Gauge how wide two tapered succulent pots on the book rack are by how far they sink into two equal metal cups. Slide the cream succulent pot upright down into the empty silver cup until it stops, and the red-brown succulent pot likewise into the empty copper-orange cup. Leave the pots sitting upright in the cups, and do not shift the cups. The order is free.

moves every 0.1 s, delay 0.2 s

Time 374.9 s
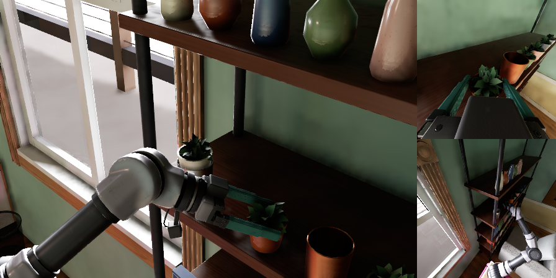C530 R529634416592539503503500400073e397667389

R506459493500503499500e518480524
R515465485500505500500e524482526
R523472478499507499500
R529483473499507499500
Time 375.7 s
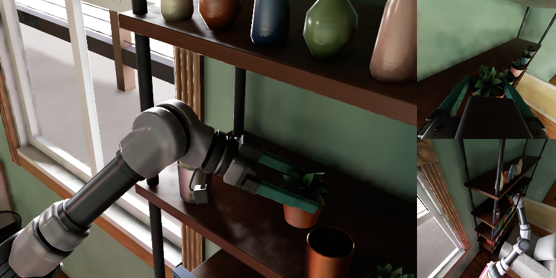C530 R543611403592539491490500401073e415654409

R508506491500502500500
R502504496
R499500500500501500500
hold
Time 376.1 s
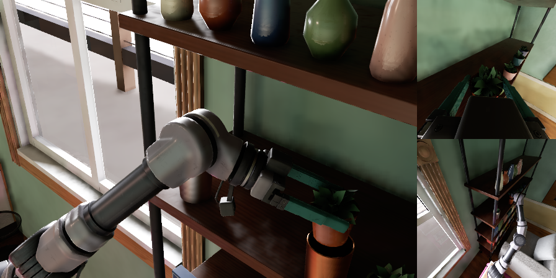C530 R552613395591539485483500401073e424655413

hold
R498503500
R498509500
R498515500
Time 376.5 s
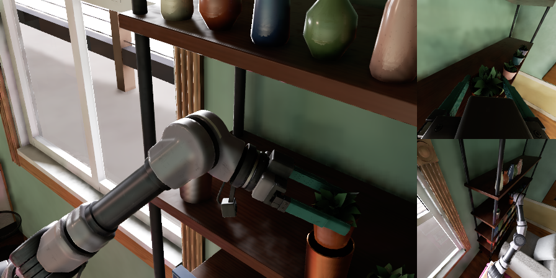C530 R552613395591539484482500402073e424655414

R498520500e491513479
R498518500
R498514500
R498509501
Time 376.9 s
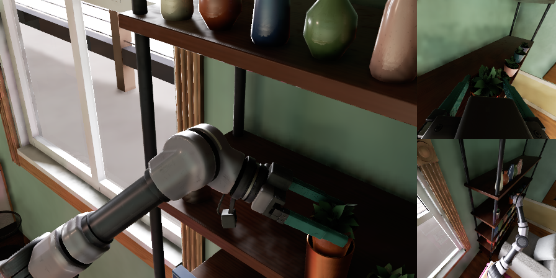C530 R552619395591539484482500402073e420658407

R498506501
hold
hold
R498502500500500500510
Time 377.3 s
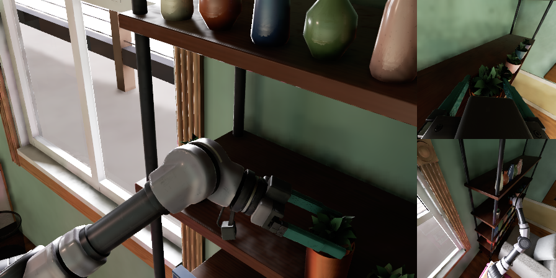C530 R552625395591538484482500402073e418661403

hold
hold
hold
hold
